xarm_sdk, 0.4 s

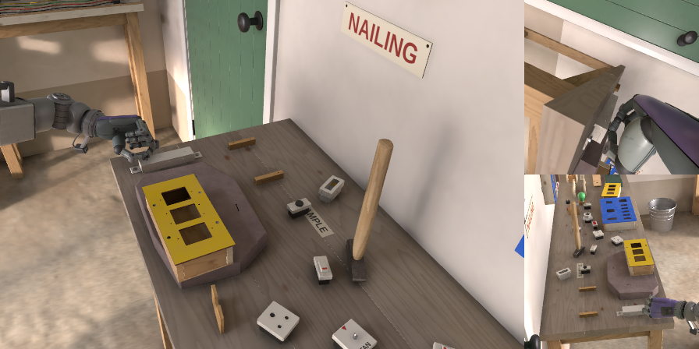R 679 251 31, 21 -93 -31, 98 21 2, 0, tips 17 41 104, 20 52 102, 7 32 74, -8 29 67, -17 31 59. Base. Camera 543 -547 601, 37 69 -62, 89 -45 3
arm.set_servo_cartesian([678.9, 251.1, 31.0, 175.4, 72.0, 98.1])
arm.set_gripper_position(0)
arm.move_thumb(17.1, 40.8, 103.5)
arm.move_index(20.4, 52.4, 101.8)
arm.move_middle(6.7, 32.5, 73.7)
arm.move_ring(-8.1, 28.9, 66.8)
arm.move_little(-17.0, 30.9, 59.0)
base.move(0.0, 0.0, 0.0)

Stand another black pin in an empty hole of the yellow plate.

arm.set_servo_cartesian([679.4, 250.6, 46.3, 175.4, 72.1, 98.1])
arm.move_thumb(17.9, 42.5, 102.8)
arm.move_index(20.5, 50.8, 101.0)
arm.move_middle(6.7, 33.7, 77.5)
arm.move_ring(-8.4, 29.5, 68.4)
arm.move_little(-16.5, 31.1, 62.8)
